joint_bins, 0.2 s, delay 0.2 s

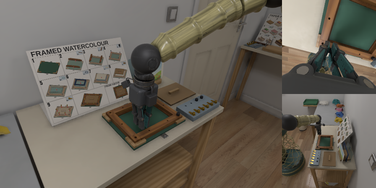R joints 110 29 59 112 100 65 -102, 660 -29 890, 0 0 -100, -4 -100 0, 9. Torso joints 626. Camera 289 323 1316, 63 -58 -52, -65 -76 5

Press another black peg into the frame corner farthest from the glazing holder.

126 127 127 128 126 126 130 0 128
